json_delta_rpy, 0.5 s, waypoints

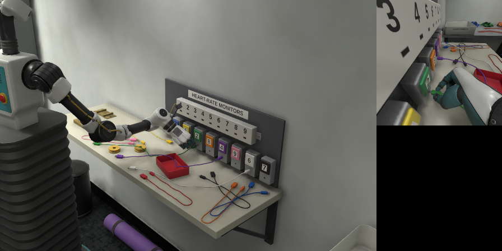R 521 -573 918, 55 -26 -80, -44 -90 -2, 0, tips 15 37 124, 16 57 125, 6 45 63, -10 43 56, -22 42 51. Base. Camera -1048 -1478 1829, 78 47 -41, 52 -86 1

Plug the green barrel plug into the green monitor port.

{"arm": {"position": {"x": 6.1, "y": -0.5, "z": 0.2}, "rotation": {"roll": -0.1, "pitch": 0.0, "yaw": -1.3}, "thumb": {"thumb_x": 4.6, "thumb_y": 30.1, "thumb_z": -14.1}, "index": {"index_x": 5.6, "index_y": -29.9, "index_z": -16.0}, "middle": {"middle_x": 0.0, "middle_y": 0.0, "middle_z": -0.1}, "ring": {"ring_x": -0.1, "ring_y": 0.2, "ring_z": -0.2}, "little": {"little_x": 0.5, "little_y": -0.4, "little_z": 0.0}}, "base": {"forward": 0.1, "left": 0.0, "turn_left": 0.0}}
